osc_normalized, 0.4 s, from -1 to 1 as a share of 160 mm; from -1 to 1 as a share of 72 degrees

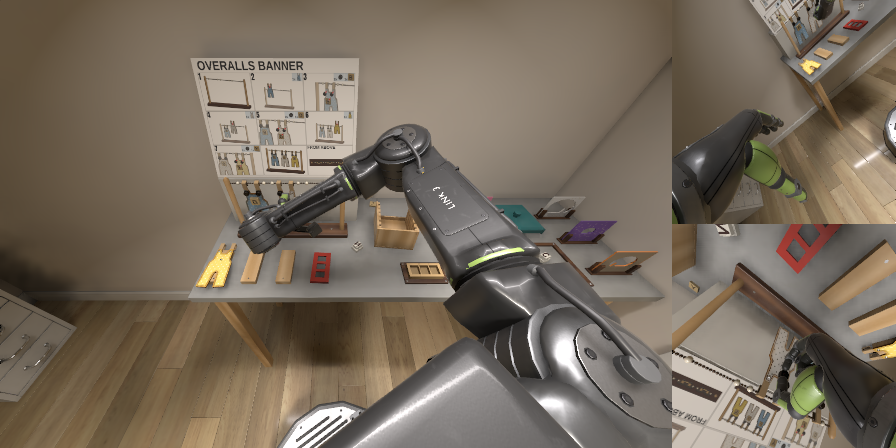R 598 -169 167, 87 -48 12, 12 -1 -99, 4, tips 18 33 106, 19 59 108, 6 45 62, -10 43 56, -22 42 51. L 328 483 239, 0 -1 -100, -81 58 -1, 96, tips 15 12 123, 21 -106 124, 4 -106 125, -13 -107 122, -28 -104 102. Base. Head -30 44. Camera 93 -38 561, 62 -36 -69, -49 -87 0

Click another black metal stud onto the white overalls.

[0.048, -0.056, 0.007, 0.000, 0.000, 0.000, 1.00, 0.000, 0.000, 0.000, 0.000, 0.000, 0.000, 0.000, 0.000, 0.000, 0.000, 0.000, 0.000, 0.000, 0.000, 0.000, 0.000, 0.002, -0.001, 0.000, 0.000, 0.000, -1.00, 0.000, 0.000, 0.000, 0.000, 0.000, 0.000, 0.000, 0.000, 0.000, 0.000, 0.000, 0.000, 0.000, 0.000, 0.000, 0.000, 0.000, 0.000, 0.000, 0.000]
